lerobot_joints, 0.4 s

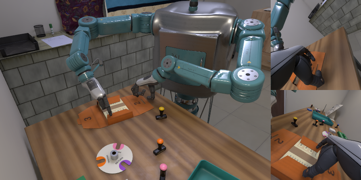R joints 103 54 -104 91 122 -48 -29, 530 -203 856, -23 15 -96, 56 83 -1, 59, tips 17 -3 124, 15 97 125, 6 44 74. L joints 85 12 -95 118 41 -58 39, 369 -115 828, 13 -6 -99, -27 96 -10, 23, tips 16 -21 108, 16 -73 108, 6 -44 71. Torso joints 214. Base. Camera 1013 247 1339, -72 -45 -53, -51 86 -3
{"right_j1.pos": 102.7, "right_j2.pos": 53.7, "right_j3.pos": -104.3, "right_j4.pos": 90.9, "right_j5.pos": 122.5, "right_j6.pos": -48.4, "right_j7.pos": -29.2, "right_grip.pos": 61, "right_thumb_x.pos": 17.0, "right_thumb_y.pos": -3.3, "right_thumb_z.pos": 124.3, "right_index_x.pos": 15.2, "right_index_y.pos": 96.8, "right_index_z.pos": 124.9, "right_middle_x.pos": 6.1, "right_middle_y.pos": 43.9, "right_middle_z.pos": 74.3, "left_j1.pos": 85.2, "left_j2.pos": 12.2, "left_j3.pos": -95.2, "left_j4.pos": 117.6, "left_j5.pos": 41.0, "left_j6.pos": -58.2, "left_j7.pos": 39.0, "left_grip.pos": 24, "left_thumb_x.pos": 15.8, "left_thumb_y.pos": -20.6, "left_thumb_z.pos": 107.8, "left_index_x.pos": 16.4, "left_index_y.pos": -73.1, "left_index_z.pos": 108.3, "left_middle_x.pos": 6.1, "left_middle_y.pos": -43.8, "left_middle_z.pos": 70.7, "t1.pos": 214.2, "forward.pos": 0.0, "left.pos": 0.0, "turn_left.pos": 0.0}

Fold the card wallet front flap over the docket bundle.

{"right_j1.pos": 101.5, "right_j2.pos": 54.1, "right_j3.pos": -104.3, "right_j4.pos": 90.8, "right_j5.pos": 122.6, "right_j6.pos": -47.4, "right_j7.pos": -30.4, "right_grip.pos": 60, "right_thumb_x.pos": 11.0, "right_thumb_y.pos": -1.5, "right_thumb_z.pos": 124.3, "right_index_x.pos": 15.1, "right_index_y.pos": 97.0, "right_index_z.pos": 125.2, "right_middle_x.pos": 6.1, "right_middle_y.pos": 44.0, "right_middle_z.pos": 74.3, "left_j1.pos": 84.2, "left_j2.pos": 11.9, "left_j3.pos": -95.8, "left_j4.pos": 116.1, "left_j5.pos": 40.2, "left_j6.pos": -57.1, "left_j7.pos": 38.4, "left_grip.pos": 32, "left_thumb_x.pos": 15.8, "left_thumb_y.pos": -15.3, "left_thumb_z.pos": 108.1, "left_index_x.pos": 16.2, "left_index_y.pos": -78.5, "left_index_z.pos": 108.6, "left_middle_x.pos": 6.1, "left_middle_y.pos": -43.8, "left_middle_z.pos": 74.5, "t1.pos": 213.7, "forward.pos": 0.0, "left.pos": 0.1, "turn_left.pos": 0.0}
